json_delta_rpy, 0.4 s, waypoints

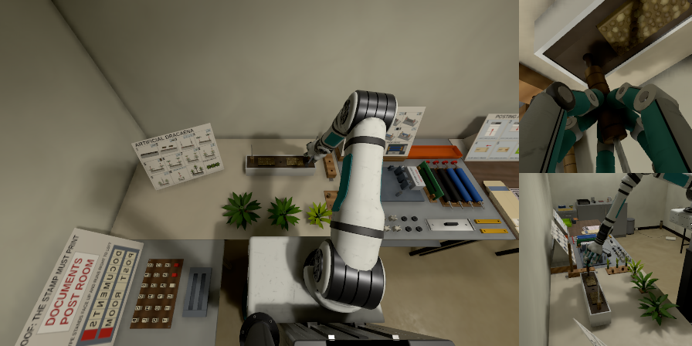R 709 -111 166, 48 0 -88, 88 0 48, 19, tips 0 -16 146, 15 -5 146, 11 15 147, -11 15 147, -15 -4 147. Base. Head 0 57. Camera 13 186 1049, 54 0 -84, 0 -100 0

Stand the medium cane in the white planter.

{"arm": {"position": {"x": 0.6, "y": 0.1, "z": -6.9}, "rotation": {"roll": 0.0, "pitch": -0.1, "yaw": 0.0}, "grip": 0.03, "thumb": {"thumb_x": 0.0, "thumb_y": 12.5, "thumb_z": -7.1}, "index": {"index_x": -16.0, "index_y": 5.8, "index_z": -9.9}, "middle": {"middle_x": -14.8, "middle_y": -16.3, "middle_z": -13.0}, "ring": {"ring_x": 12.4, "ring_y": -17.3, "ring_z": -11.7}, "little": {"little_x": 16.1, "little_y": 6.7, "little_z": -10.0}}, "base": {"forward": -0.1, "left": 0.0, "turn_left": 0.0}}
